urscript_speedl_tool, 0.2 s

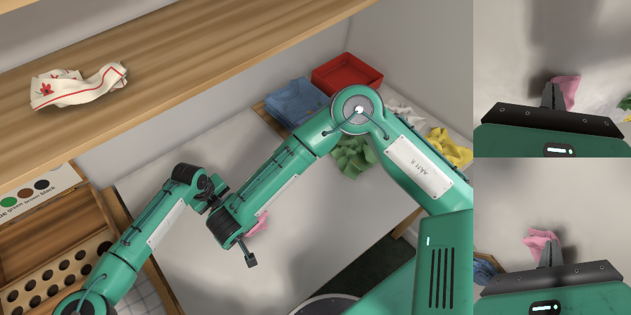R -38 887 370, 15 94 32, -76 31 -56, 2. L -103 887 456, 29 95 12, 76 -30 57, 3. Base. Camera 938, -5 81 58, 100 7 0

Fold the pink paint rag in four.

speedl(in_tool([0.003, 0.100, 0.046, 0.06, 0.00, -0.01]), a=5) # right
rq_move(253) # right
speedl(in_tool([0.004, -0.100, 0.045, -0.07, -0.04, 0.00]), a=5) # left
rq_move(255) # left
set_base([0.000, 0.000, 0.00])
